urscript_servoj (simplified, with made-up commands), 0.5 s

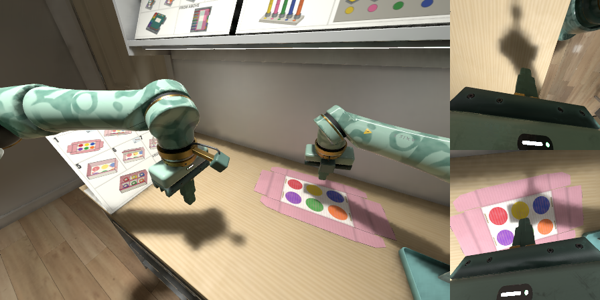R joints 110 31 -92 84 -145 115 27, 647 -220 895, 23 -25 -94, -26 -95 19, 0. L joints 126 42 -94 122 -107 108 -69, 434 148 950, 1 -1 -100, -91 40 -1, 0. Torso joints 187. Base. Camera 224 19 1238, 82 17 -55, 21 -98 0
right: servoj([1.9239, 0.5447, -1.6004, 1.4580, -2.5239, 2.0153, 0.4640])
right: rq_move(255)
left: servoj([2.2069, 0.7311, -1.6475, 2.1375, -1.8717, 1.8899, -1.1971])
left: rq_move(255)
set_torso([0.187])
set_base([0.000, 0.000, 0.0000])

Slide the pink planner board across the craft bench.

right: servoj([1.8063, 0.5666, -1.6017, 1.4724, -2.5640, 1.9113, 0.5388])
right: rq_move(254)
left: rq_move(254)
set_base([0.000, 0.000, -0.0001])
